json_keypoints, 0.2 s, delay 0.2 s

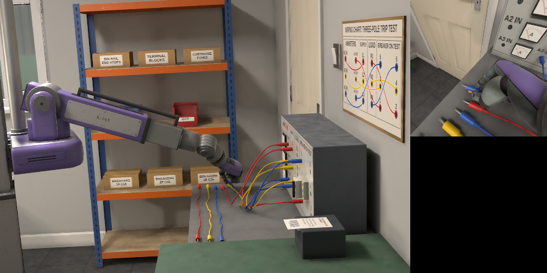R 702 -26 828, 5 50 -86, 99 -15 -4, 0, tips 15 37 121, 16 59 122, 6 33 78, -8 30 70, -17 31 63. Base. Camera -71 -1974 1391, 32 93 -18, 94 -34 -5
{"arm": {"points": [696.2, -85.7, 932.0, 691.8, -24.1, 828.6, 711.6, -27.2, 827.9], "thumb": [15.4, 36.6, 121.4], "index": [16.3, 59.4, 121.7], "middle": [6.4, 33.2, 77.5], "ring": [-8.2, 29.6, 70.2], "little": [-17.2, 31.1, 62.7]}, "base": [0.0, 0.0, 0.000]}

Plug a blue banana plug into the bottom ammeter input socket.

{"arm": {"points": [696.5, -86.1, 928.0, 692.0, -24.5, 824.6, 711.9, -27.6, 823.8], "thumb": [15.8, 40.2, 120.4], "index": [16.5, 55.6, 120.7], "middle": [6.4, 32.9, 77.4], "ring": [-8.4, 29.6, 68.8], "little": [-16.4, 31.3, 63.4]}}
